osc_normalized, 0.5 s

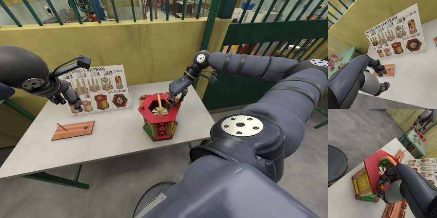R 360 -365 209, 1 1 -100, 31 95 1, 13, tips 15 32 124, 23 60 126, 6 61 125, -9 41 65, -22 39 59. L 526 2 315, 0 0 -100, -100 2 0, 21, tips 15 -29 125, 23 -64 126, 7 -65 126, -10 -41 66, -22 -39 59. Base. Camera 109 -52 610, 49 -44 -75, -66 -75 0

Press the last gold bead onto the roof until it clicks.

[0.001, 0.000, 0.024, 0.000, 0.000, 0.000, 0.68, 0.000, -0.028, 0.007, 0.001, 0.019, 0.002, 0.000, 0.019, -0.001, 0.000, 0.000, 0.000, 0.004, -0.002, -0.007, 0.000, 0.000, 0.000, 0.000, 0.000, 0.000, 0.57, 0.000, 0.000, 0.000, 0.000, 0.000, 0.000, 0.000, 0.000, 0.000, 0.000, 0.000, 0.000, 0.000, 0.000, 0.000, 0.000, 0.000, 0.000]
